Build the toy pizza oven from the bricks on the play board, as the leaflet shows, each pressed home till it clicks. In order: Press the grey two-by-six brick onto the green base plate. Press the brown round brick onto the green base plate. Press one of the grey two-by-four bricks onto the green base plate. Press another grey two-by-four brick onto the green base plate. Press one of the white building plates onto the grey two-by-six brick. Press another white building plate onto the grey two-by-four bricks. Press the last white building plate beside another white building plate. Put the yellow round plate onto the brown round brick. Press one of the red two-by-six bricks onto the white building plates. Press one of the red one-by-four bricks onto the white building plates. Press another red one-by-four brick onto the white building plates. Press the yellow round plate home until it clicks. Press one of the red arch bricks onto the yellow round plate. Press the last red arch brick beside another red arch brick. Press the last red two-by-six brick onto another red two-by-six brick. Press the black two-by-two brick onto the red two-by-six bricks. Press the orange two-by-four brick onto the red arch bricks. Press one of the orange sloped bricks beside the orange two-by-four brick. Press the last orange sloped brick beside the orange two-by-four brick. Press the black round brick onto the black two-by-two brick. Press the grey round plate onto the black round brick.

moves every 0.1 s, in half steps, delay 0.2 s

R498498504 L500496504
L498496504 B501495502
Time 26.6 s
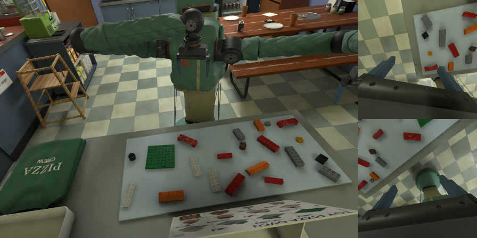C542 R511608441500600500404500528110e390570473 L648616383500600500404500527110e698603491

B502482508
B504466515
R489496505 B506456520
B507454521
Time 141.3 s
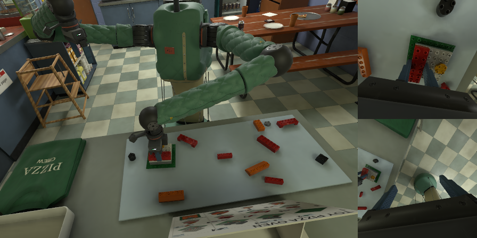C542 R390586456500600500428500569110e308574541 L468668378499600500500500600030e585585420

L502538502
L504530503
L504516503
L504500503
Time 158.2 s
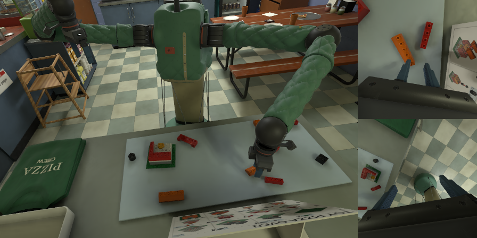C542 R390586455500600500428500569110e308574542 L566666352500600501479501402034e642581449

L543506486e497508495
L528504493
L513502498
L504500499
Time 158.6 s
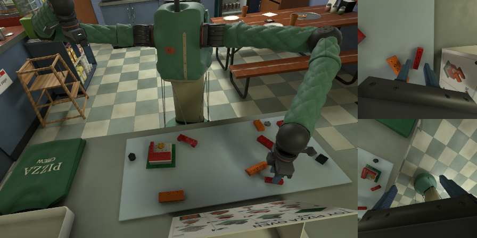C542 R391586455500600500428500569110e308574542 L579669347500600500479500402034e646584452

hold
hold
hold
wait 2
L497496504
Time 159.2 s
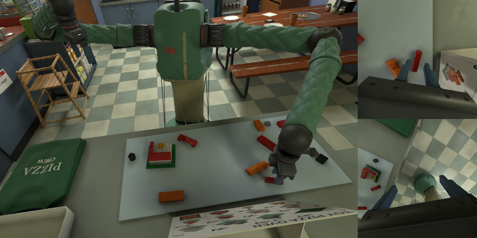C542 R391586455500600500428500569110e308574541 L580670347500600500479500402034e646584452

L495496503
hold
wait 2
L501506504
L499516504
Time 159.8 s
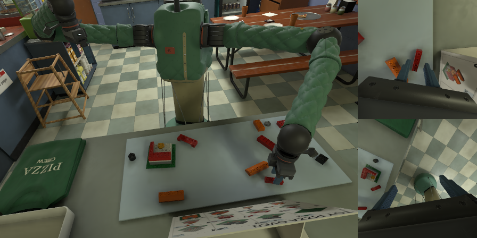C542 R390586455500600500428500569110e308574541 L579670347500600500479500402034e646584452

L499524504
L499522504
L499516504
L500508502500502500500
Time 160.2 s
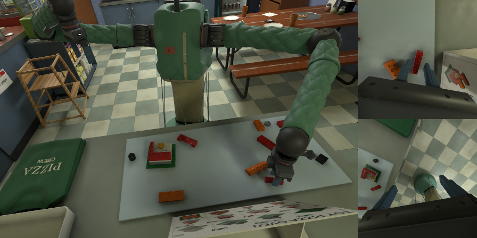C542 R390586455500600500428500569110e308574542 L579674347500600500479500402034e646585451

hold
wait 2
L499496504500500500466
hold
hold
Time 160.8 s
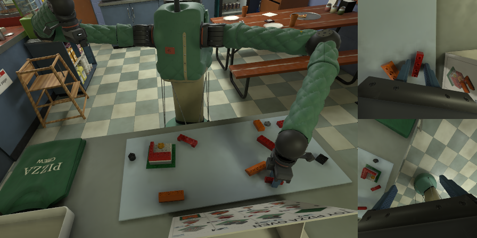C542 R390586455500600500428500569110e308574542 L579676347500600500478500403034e645587451

hold
hold
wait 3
L493480505500502500500
L480462510500506500500e486488489
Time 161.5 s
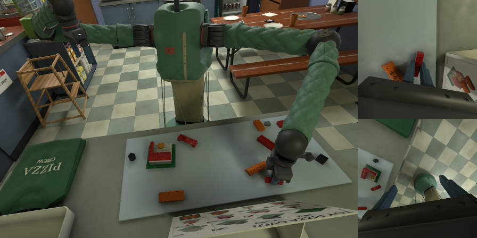C542 R390586455500600500428500569110e308574542 L579676348500600500478500403014e646587451

L457450520500516500500e484482489
L435452530500528500500e477480483
L418458537500534500500e472484478
L407464541500536500500e468486476
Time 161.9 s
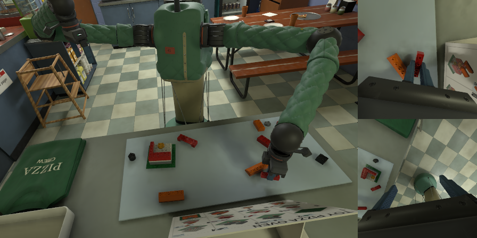C542 R391586455500600500428500569110e308574542 L573669350500600500470500405014e645584451

L404470545502538500500e461484470
L402474544502538500500e457488467
L400476546500538500500e455488467
L400480546500538502500e450488464
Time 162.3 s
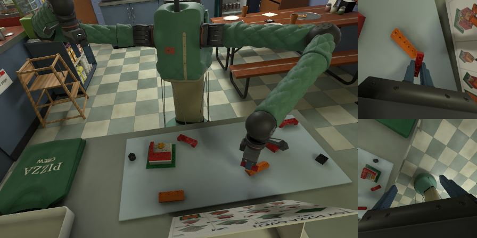C542 R390586455500600500428500569110e308574541 L554663358500600500446500416014e641580448

L402482544500538502500
L402486546500538500500
L402488546500536500500
L400488546502536500500e435494459
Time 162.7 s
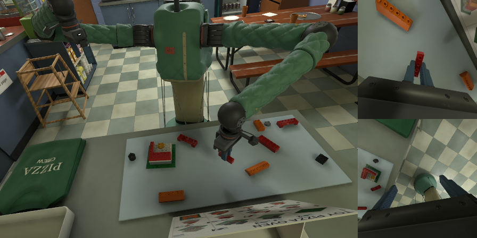C542 R390586455500600500428500569110e308574541 L533659367500600500425500434014e634576443

L402492544502538500500e434492461
L400492546500538502500e428496460
L402494544500538502500e430498462
L404496545500538500500e428498464
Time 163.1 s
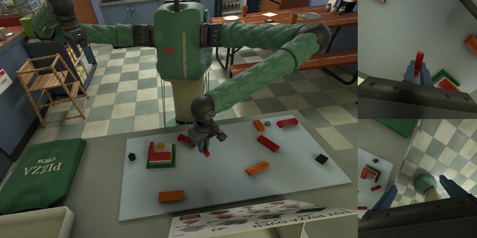C542 R390586455500600500428500569110e308574542 L512658377501600500410501457014e622574436

L402498546500538500500e420500462
L404502545500536500500e421506465
L420504538500530502500e429512468
L435506530500526502500e442512475
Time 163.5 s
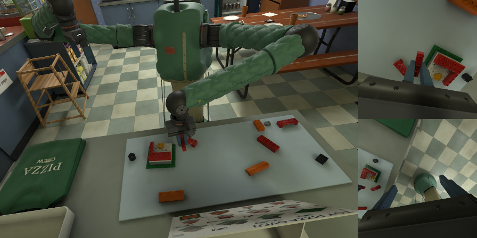C542 R390587456500600500428500569110e308574542 L494657385501600500402501479014e608572430

L459506521500518502500
L477508514500510500500
L491506506500504500500
L497502504500502500500
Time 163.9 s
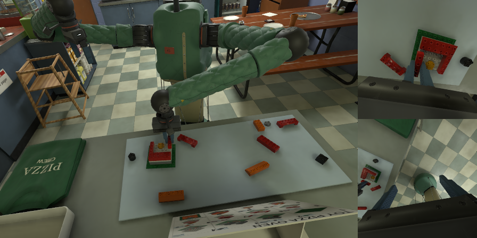C542 R390587455500600500428500569110e308574541 L479659391500600500400500499014e598573425

hold
hold
hold
hold
hold
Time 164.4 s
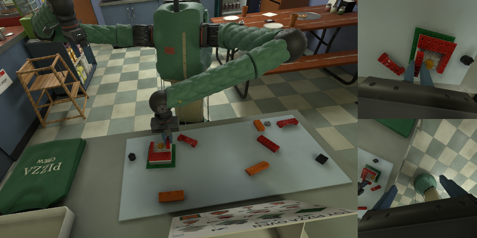C542 R390587455500600500428500569110e308574541 L478660392501600500400501500014e596574425

hold
L504498501
L506498501
L506498501
L504498501
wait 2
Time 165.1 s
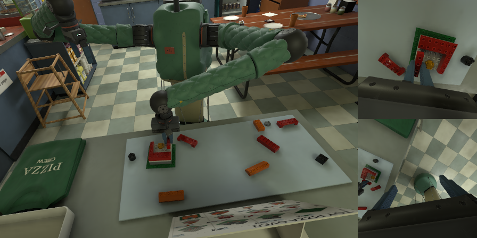C542 R390587455500600500428500569110e308574541 L478660391500600500400500500014e597574425

L502512498500502502500
L503526496
L503530496
L502522498
L502514500
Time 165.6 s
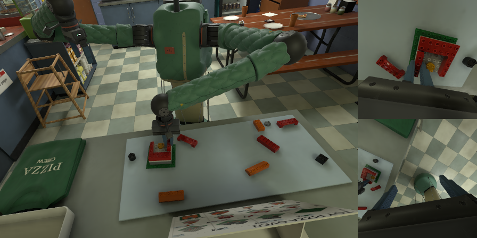C542 R390587456500600500428500569110e308574541 L478664391500600500400500501014e597576424

L502508500
L502504500e491504496
L502506500
hold
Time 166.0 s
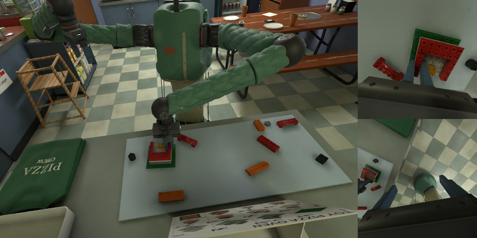C542 R390587455500600500428500569110e308574541 L478667390500600500400500501014e596578424

hold
L502504500
L500500500
hold
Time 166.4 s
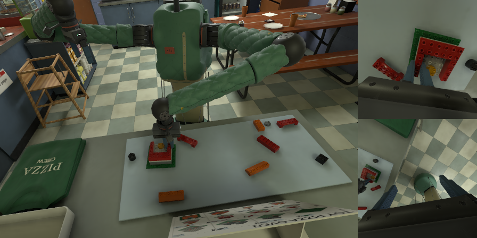C542 R390587456500600500428500569110e308574541 L478667390500600500400500501014e596577424

L500500502
hold
L502502502
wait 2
L504508503
L504514503
L504518503
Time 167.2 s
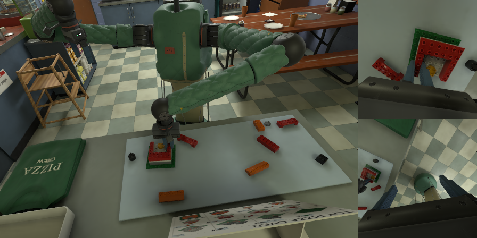C542 R390586456500600500428500569110e308574541 L478667390500600500400500501014e596577424

L502520502
hold
hold
L504510503
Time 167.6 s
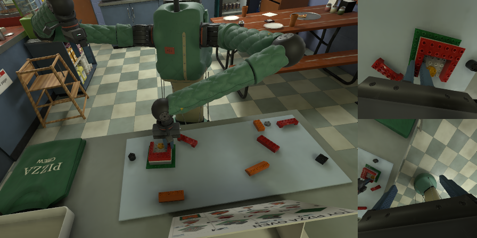C542 R390586456500600500428500569110e308574541 L478668390500600500400500501014e596578423

L504502503
L504500503
hold
hold
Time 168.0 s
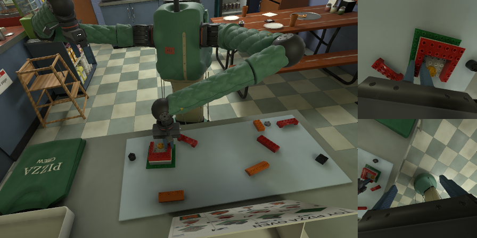C542 R390587455500600500428500569110e308574541 L478668390500600500400500501014e596578424

hold
L504500503500500500511
hold
hold
